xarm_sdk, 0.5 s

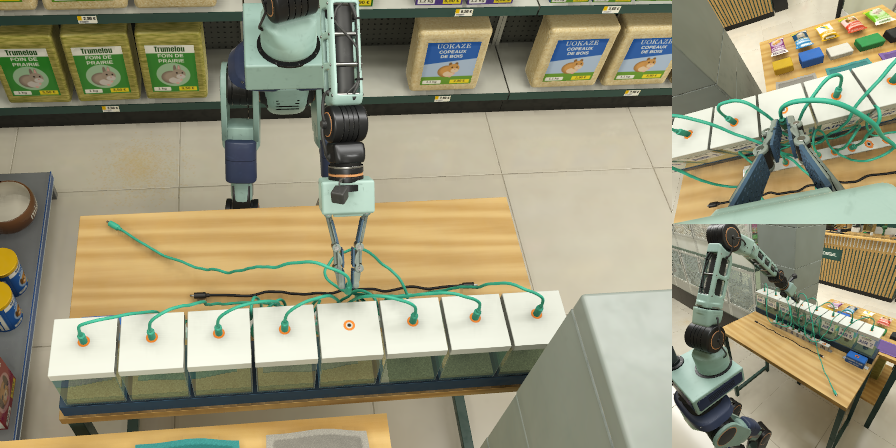R 695 72 1049, 70 0 -71, 1 -100 0, 12. Camera 1407 -89 2280, -56 10 -82, 9 99 6
arm.set_servo_cartesian([694.6, 71.8, 1049.2, 179.8, -44.4, 0.6])
arm.set_gripper_position(74)

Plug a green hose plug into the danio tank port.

arm.set_servo_cartesian([746.3, 72.6, 1040.8, 180.1, -44.9, 0.4])
arm.set_gripper_position(44)
